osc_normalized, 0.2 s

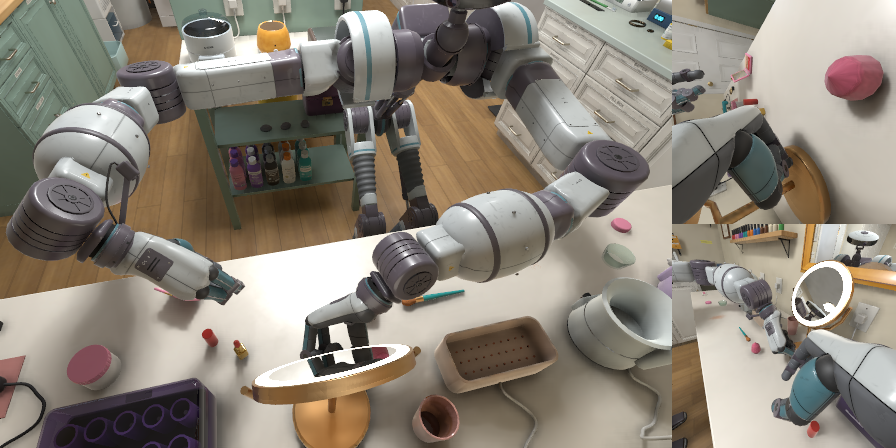R 590 -568 960, -29 36 -88, 77 64 1, 20, tips 21 30 153, 23 86 155, 9 54 93. L 758 -413 840, 70 -25 -67, 53 81 25, 0, tips 30 -55 100, 26 -60 154, 9 -54 93. Camera 932 -457 1489, -61 16 -77, 22 97 3

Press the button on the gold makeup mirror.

[0.000, 0.000, 0.000, 0.000, 0.000, 0.000, 0.66, 0.000, 0.000, 0.000, 0.000, 0.000, 0.000, 0.000, 0.000, 0.000, -0.050, 0.020, 0.087, 0.000, 0.000, 0.000, 1.00, 0.000, 0.000, 0.000, 0.000, 0.000, 0.000, 0.000, 0.000, 0.000]
